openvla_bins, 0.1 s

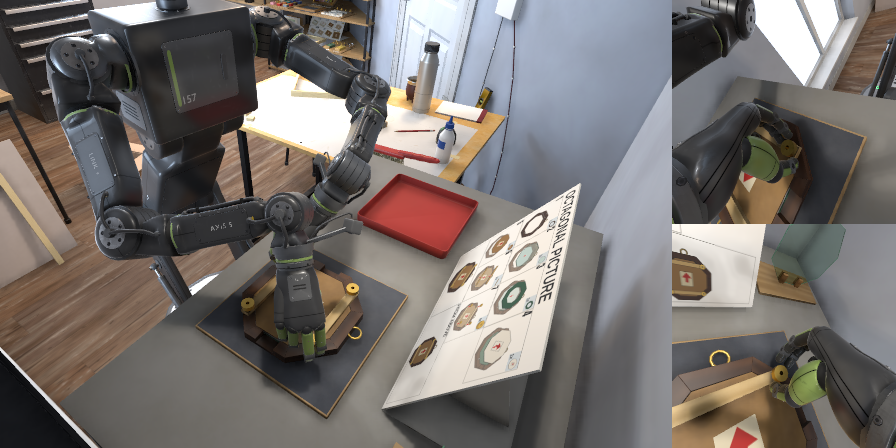R -43 196 668, -3 77 64, 20 63 -75, 28, tips 15 25 125, 24 68 125, 6 68 125, -10 40 66, -22 39 60. L -86 69 818, -3 77 64, 93 -22 31, 28, tips 15 -25 125, 24 -68 126, 7 -68 125, -10 -40 66, -21 -39 59. Base. Camera 632, 4 -77 -64

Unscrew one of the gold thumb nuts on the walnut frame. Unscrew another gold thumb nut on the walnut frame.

128 128 128 128 131 130 75 128 128 128 128 128 128 128 128 128 128 128 128 128 128 128 128 128 128 128 131 132 74 128 128 128 128 128 128 128 128 128 128 128 128 128 128 128 128 128 128
